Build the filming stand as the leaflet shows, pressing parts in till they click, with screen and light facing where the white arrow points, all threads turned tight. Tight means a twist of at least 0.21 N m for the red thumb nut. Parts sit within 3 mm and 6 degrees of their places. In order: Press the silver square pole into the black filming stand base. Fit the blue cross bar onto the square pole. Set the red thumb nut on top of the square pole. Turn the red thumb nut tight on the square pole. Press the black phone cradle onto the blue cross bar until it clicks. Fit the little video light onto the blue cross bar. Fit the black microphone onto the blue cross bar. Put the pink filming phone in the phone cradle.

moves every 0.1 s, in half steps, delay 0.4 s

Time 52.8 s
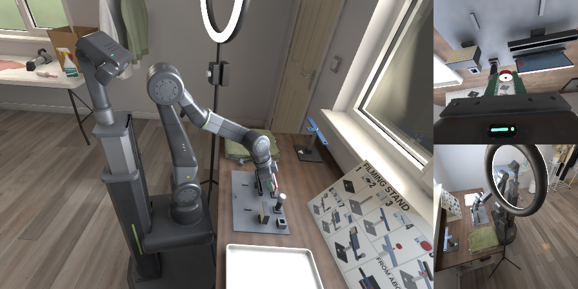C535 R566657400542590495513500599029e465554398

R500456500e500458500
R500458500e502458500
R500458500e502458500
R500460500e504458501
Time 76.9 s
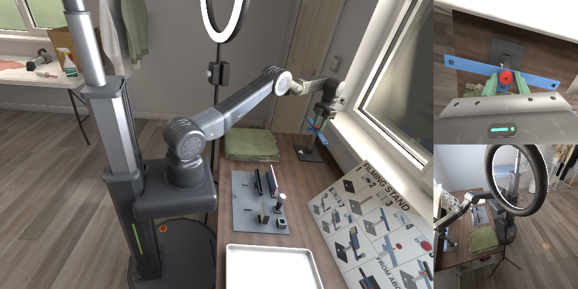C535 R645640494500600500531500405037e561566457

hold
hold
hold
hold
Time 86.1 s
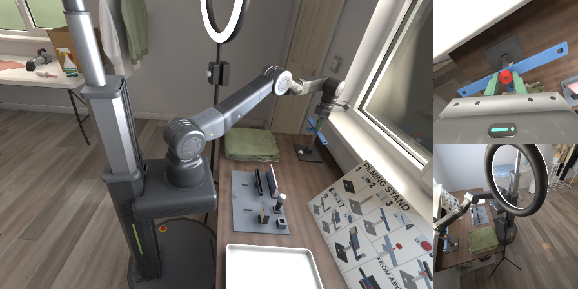C535 R645640494500600500451500413029e561566457

R498496500500610500500
R498496500502610500500
R498496500502610500500
R498496500502608500500
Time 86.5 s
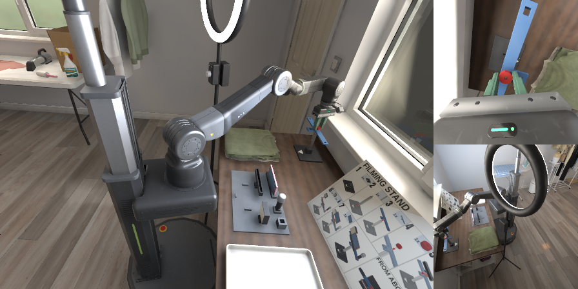C535 R645640494500600500403500478029e561566457

R498496500500608500500
R498496500500610500500
R500496500502610500500
R500496500502610500500
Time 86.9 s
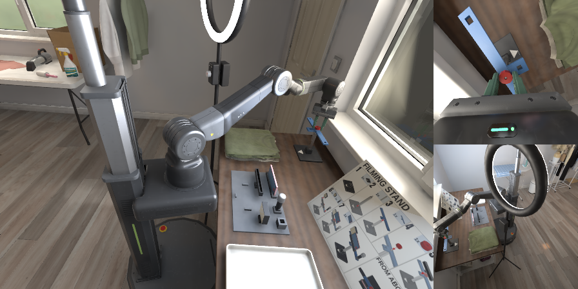C535 R645640494500600500417500556029e561566457

R498496500500610500500
R498496500500610498500
R500496498500610498500
R500496498502608500500
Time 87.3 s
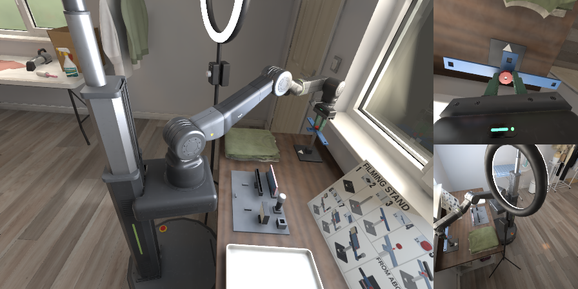C535 R645640494499600500485500599029e561566457

R498496498502608500500
R498496498500610500500
R498496498500610500500
R498496498500610500500
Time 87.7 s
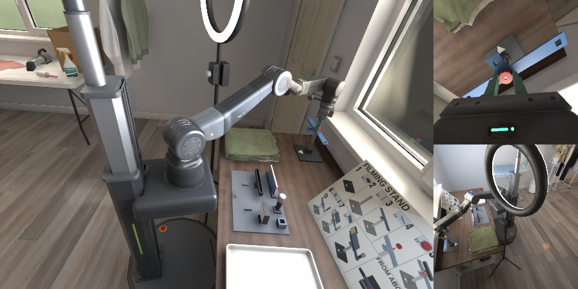C535 R645640494500600500562501578029e561566457

R498496498500610500500
R498496498500610500500
R498496498500602500500
R498496498500564500500
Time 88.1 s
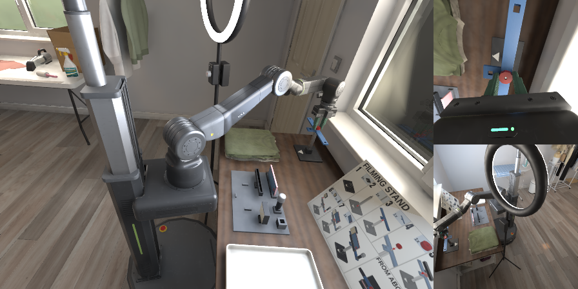C535 R645640494500600500600500508029e561566457

hold
hold
hold
R498496498500500500510
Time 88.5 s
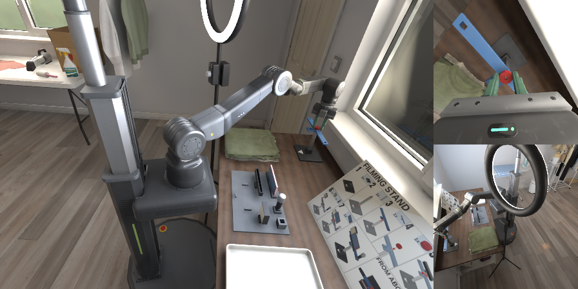C535 R645640494500600500578500437029e561566457

R498496498500500500508
hold
hold
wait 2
R499498496500476500500
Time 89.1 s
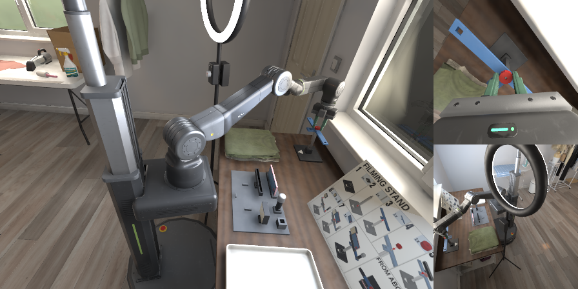C535 R645640494500600500575500434037e561566457

R500498498500432500500
R498498498500402500500
R498498498502392500500
R497496496502390500500
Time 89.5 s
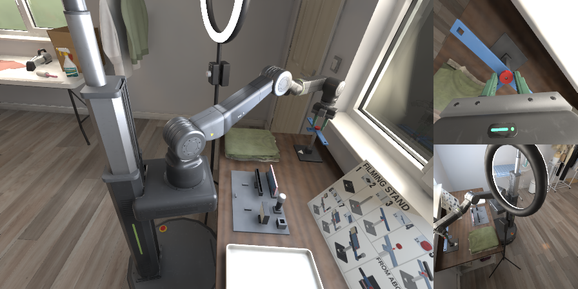C535 R645640494500600500577500436037e561566457

R497498496500390500500
R498498498500390500500
R498498498500392500500
R497498496500392500500
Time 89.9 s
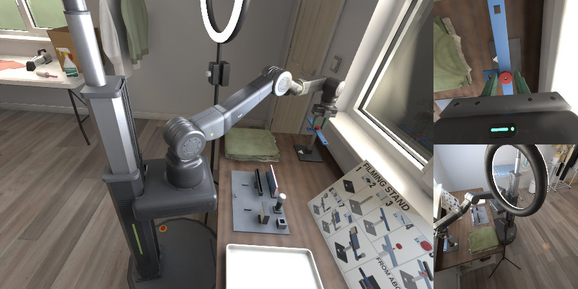C535 R645640494500600500600500502037e561566457

R497498496502390500500
R500498498502390500500
R500498498500390500500
R498498498500390500500
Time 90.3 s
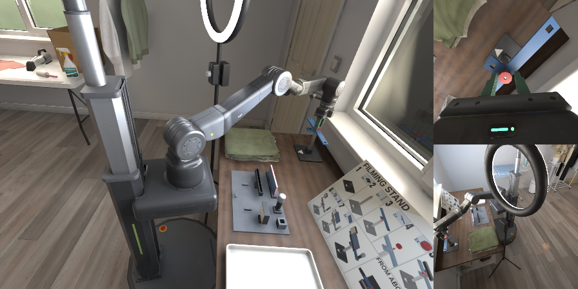C535 R645640494500600500567500575037e561566457

R497498496500392500500
R497496496500392498500
R498498498500390500500
R498498498500390500500
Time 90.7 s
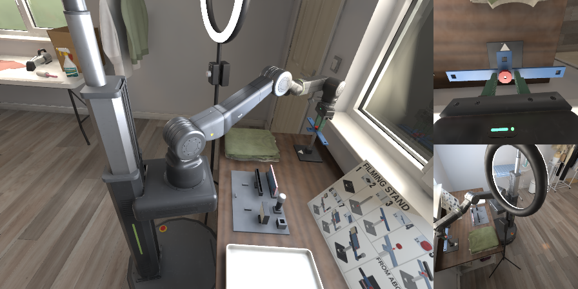C535 R645640494500600500490500600037e561566457

R499500496500390500500
R497496496500390500500
R498498498500392500500
R498498498502392500500
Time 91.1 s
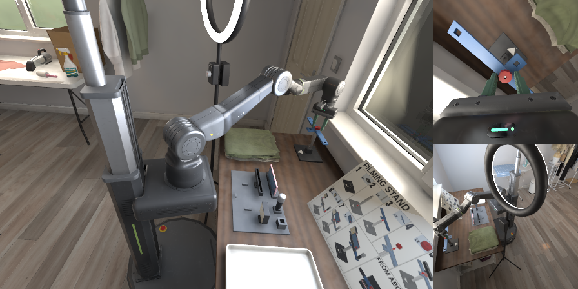C535 R645640494500600500420500561037e561566457

R498498498502390500500
R497496496500390500500
R498498498500390498500
R500500498500390500500
